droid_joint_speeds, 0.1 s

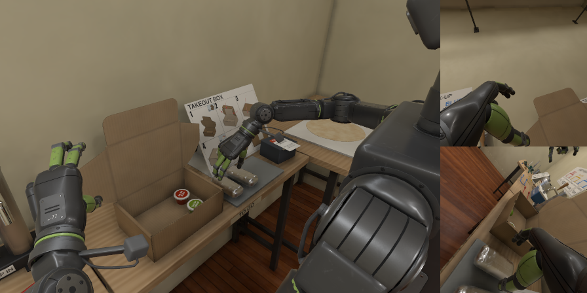R joints 73 41 -80 98 89 -52 -38, 501 -71 902, 22 1 -98, 8 100 3, 83, tips 15 -2 124, 24 96 126, 6 96 126, -10 41 66, -21 39 59. L joints 11 27 42 112 98 -60 -31, 465 378 1128, 75 -56 -34, -41 1 -91, 89, tips 15 5 124, 24 -99 125, 6 -99 125, -10 -40 66, -21 -39 60. Torso joints 406. Base. Camera 23 506 1412, 59 -65 -49, -73 -68 2

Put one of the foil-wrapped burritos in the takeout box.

[-0.24, -0.04, -0.04, -0.15, 0.00, 0.14, -0.31, 0.23, 0.000, 0.000, 0.000, 0.000, 0.000, 0.000, 0.000, 0.000, 0.000, 0.000, 0.000, 0.000, 0.000, 0.000, 0.000, 0.00, 0.00, 0.00, -0.01, 0.00, 0.00, 0.00, 0.08, 0.000, 0.000, 0.000, 0.000, 0.000, 0.000, 0.000, 0.000, 0.000, 0.000, 0.000, 0.000, 0.000, 0.000, 0.000, 0.000, 0.000, 0.000, 0.00]
